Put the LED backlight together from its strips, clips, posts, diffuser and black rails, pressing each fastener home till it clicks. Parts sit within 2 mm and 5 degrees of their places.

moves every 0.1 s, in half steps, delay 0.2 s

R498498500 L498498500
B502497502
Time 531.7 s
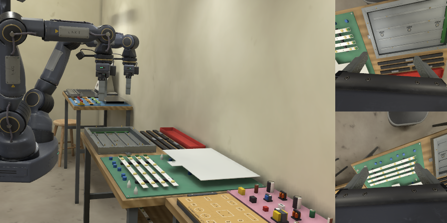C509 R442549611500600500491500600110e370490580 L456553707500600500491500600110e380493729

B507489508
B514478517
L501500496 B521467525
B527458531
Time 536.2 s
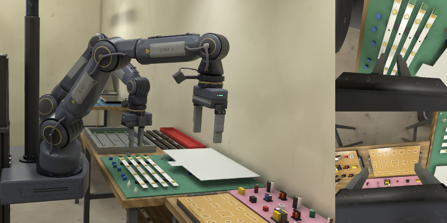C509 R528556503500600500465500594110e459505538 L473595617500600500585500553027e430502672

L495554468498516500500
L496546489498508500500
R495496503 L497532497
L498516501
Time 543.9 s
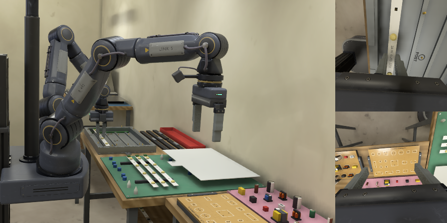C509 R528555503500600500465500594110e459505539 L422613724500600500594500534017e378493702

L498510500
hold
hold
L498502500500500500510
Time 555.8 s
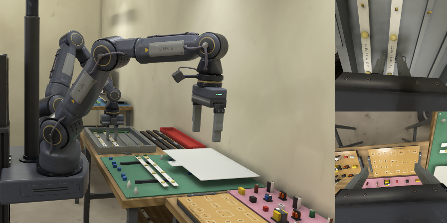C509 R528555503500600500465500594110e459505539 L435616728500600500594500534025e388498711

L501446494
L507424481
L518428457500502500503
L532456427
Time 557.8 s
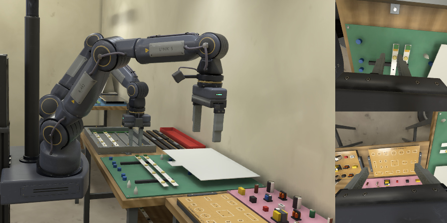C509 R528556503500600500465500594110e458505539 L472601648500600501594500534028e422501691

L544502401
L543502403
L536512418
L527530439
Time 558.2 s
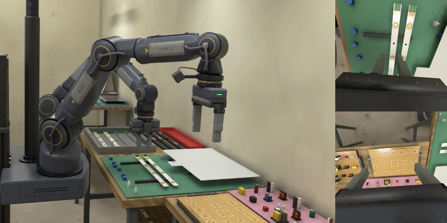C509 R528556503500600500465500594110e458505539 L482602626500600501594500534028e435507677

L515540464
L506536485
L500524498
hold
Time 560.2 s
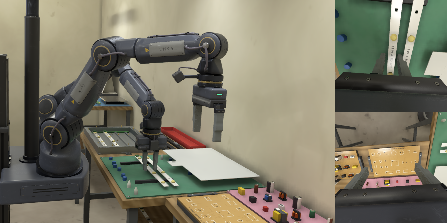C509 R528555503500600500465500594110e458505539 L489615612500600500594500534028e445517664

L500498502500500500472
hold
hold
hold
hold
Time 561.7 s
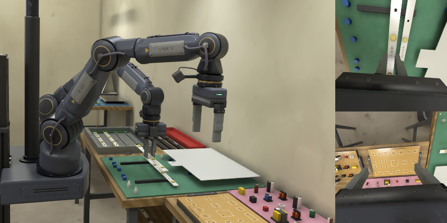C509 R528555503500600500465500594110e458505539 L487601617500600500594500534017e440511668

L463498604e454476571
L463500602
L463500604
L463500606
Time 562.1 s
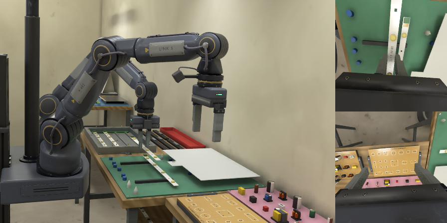C509 R528555503500600500465500594110e458505539 L480600638500600500594500534017e431504684

L465500605
L465502603
L463502604
L463500604
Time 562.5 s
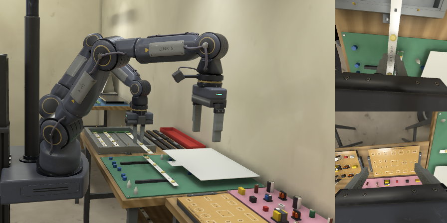C509 R528555503500600500465500594110e458505539 L473600661500600500594500534017e418500696

L463500606
L463500606500498500500
L466500601
L463502602
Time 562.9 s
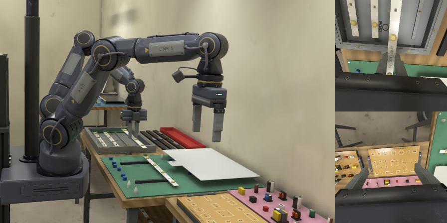C509 R528555503500600500465500594110e458505538 L465601684500600500594500534017e405498704

L463502602
L465500605
L465500605
L468500593
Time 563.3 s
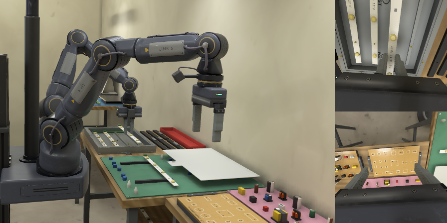C509 R528555503500600500465500594110e459505538 L457601706500600500594500534017e394497708

L470500583
L477500562
L484500539
L492500517
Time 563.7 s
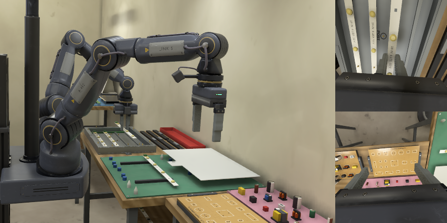C509 R528555503500600500465500594110e459505538 L451601725500600500594500534017e389497710

L497498505
hold
hold
hold
hold
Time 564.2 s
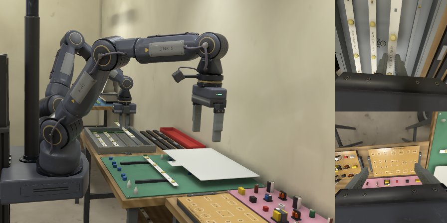C509 R528555503500600500465500594110e458505539 L450601729500600500594500534017e388498711

L499500498
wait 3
L497506503
L496514507
L495528513
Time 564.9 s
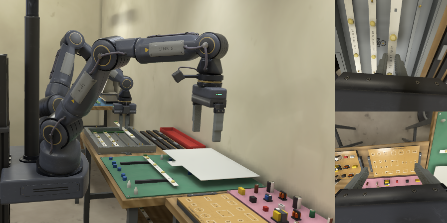C509 R528555503500600500465500594110e458505538 L450602729500600500594500534017e388498711

L492538517
L492540519
L492534515
L494528509
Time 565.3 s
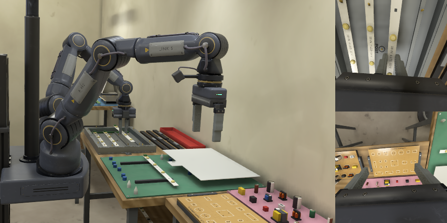C509 R528555503500600500465500594110e458505539 L449607731500600500594500534017e390500713

L498522501
L498518500
L498518500
hold
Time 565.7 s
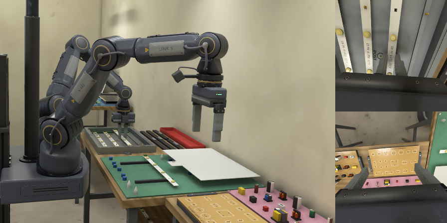C509 R528555503500600500465500594110e458505538 L448614733500600501594500535017e393502716

L498514500
hold
hold
L498496500
L499478498
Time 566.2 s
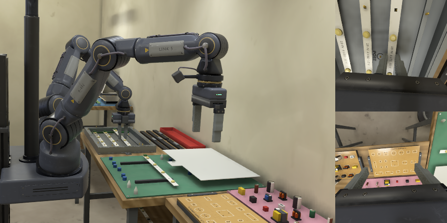C509 R528556503500600500465500594110e459505539 L448614733500600501594500535017e394503716

L502462492
L504456484
L505458481
L504460482
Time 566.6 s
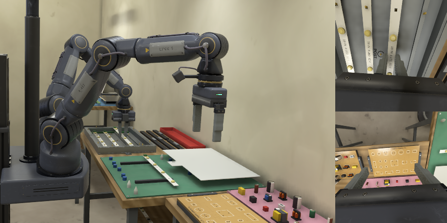C509 R528555503500600500465500594110e459505539 L449611733500600500594500534017e392501715

L503470486
L502480492
L499490496
hold
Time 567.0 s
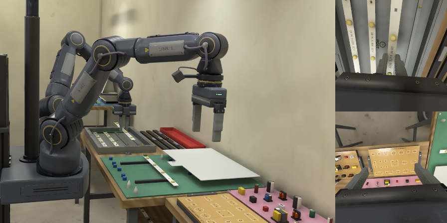C509 R528555503500600500465500594110e458505539 L450603729500600500594500534017e389498711

hold
hold
L497506505
L496516509
L494530515
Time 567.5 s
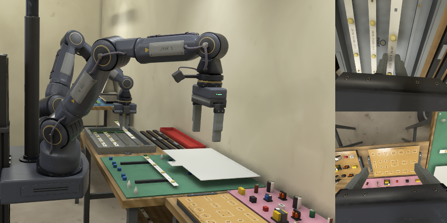C509 R528555503500600500465500594110e458505539 L450601728500600500594500534017e388498710

L492538519
L492538519
L492534515
L494528509
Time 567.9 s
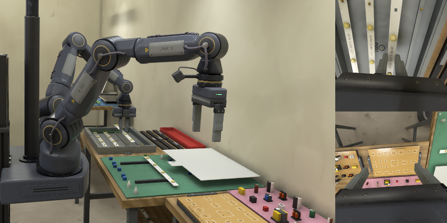C509 R528555503500600500465500594110e458505539 L449606731500600500594500534017e391500713

L497524503
L498520500
L498516500
hold
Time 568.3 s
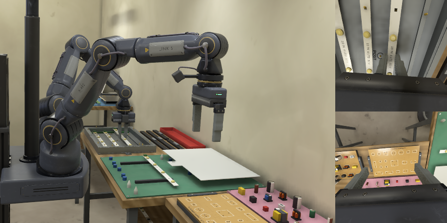C509 R528555503500600500465500594110e458505538 L448614734500600500594500534017e393502716

L498504501
hold
hold
L498502501502500500510
L498502501502500500508
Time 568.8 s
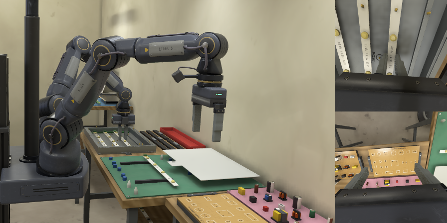C509 R528555503500600500465500594110e458505538 L449616733500600499594500534017e394503717

hold
hold
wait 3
L498500500
L498488500
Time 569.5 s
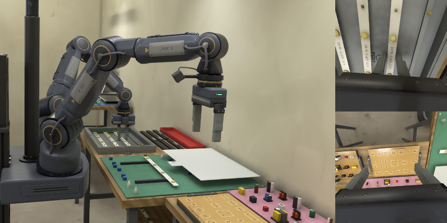C509 R528555503500600500465500594110e459505539 L449616734500600500594500534025e394503717

L498470500
L502446492
L507424481
L516426457500502500503
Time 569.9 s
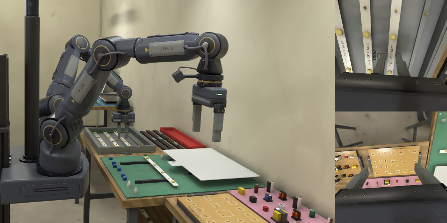C509 R528555503500600500465500594110e458505539 L448612733500600500594500534025e393502716

L530454425
L537484406
L540498401
L540500399e533506498
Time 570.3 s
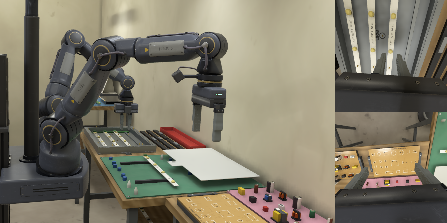C509 R528555503500600500465500594110e458505539 L454600721500600501594500534025e389497709

L538502400
L538502400
L540502401
L540502399
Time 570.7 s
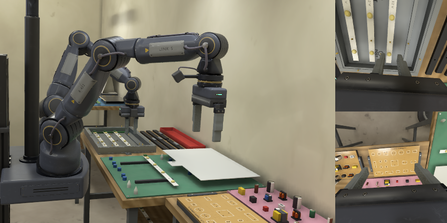C509 R528555503500600500465500594110e459505539 L463600699500600501594500534028e397498708

L541500397
L540500401
L540502402
L540502401
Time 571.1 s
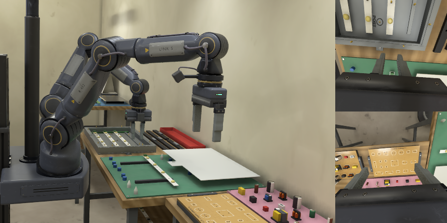C509 R528555503500600500465500594110e458505539 L472601677500600501594500534028e409500704

L541502397
L538502398
L538500400
L540500402
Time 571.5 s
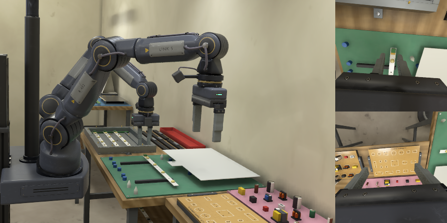C509 R528555503500600500465500594110e458505539 L481601655500600501594500534028e423503695

L540502399
L540502399
L540502402
L532512415
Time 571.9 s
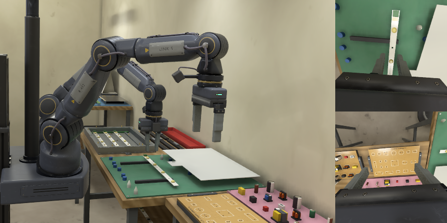C509 R528555503500600500465500594110e458505539 L490602632499600501594500534028e436509681

L523530438
L515540464
L506536485499498498500
L499524498
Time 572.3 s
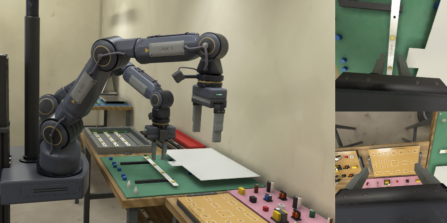C509 R528556503500600500465500594110e458505539 L497607616499600501594500534028e445516667

hold
hold
hold
hold
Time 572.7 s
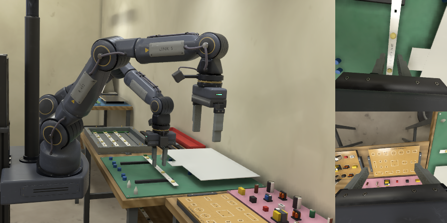C509 R528555503500600500465500594110e458505539 L497611615500600500594500534028e447519665

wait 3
L498506501
L498516501
L496520501
L498518501
L498510501
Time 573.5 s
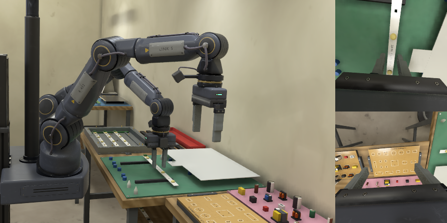C509 R528555503500600500465500594110e458505539 L497613615500600500594500534028e447519665

hold
hold
L498498501500502500472
hold
L498498501500500500500
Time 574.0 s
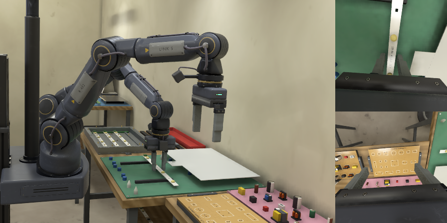C509 R528555503500600500465500594110e458505539 L497615615500600500594500535028e448520665

hold
hold
hold
L498478501
L497454503
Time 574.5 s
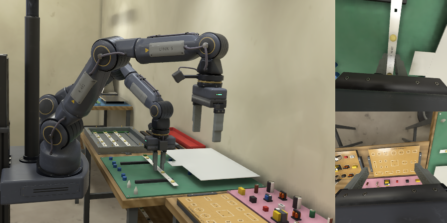C509 R528555503500600500465500594110e458505539 L497615615500600500594500534017e448520665

L494432515
L488426532
L481446563e468466556
L473476590
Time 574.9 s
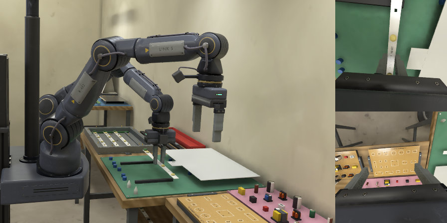C509 R528555503500600500465500594110e458505539 L497607616500600500594500534017e445517667

R498498501 L469494604
L466498607
L467500605
L467500605
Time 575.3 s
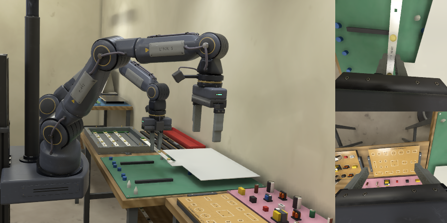C509 R528555503500600500465500594110e458505539 L492600634500600500594500534017e437509680

L468500608
L468500608
L466500607
L466500607
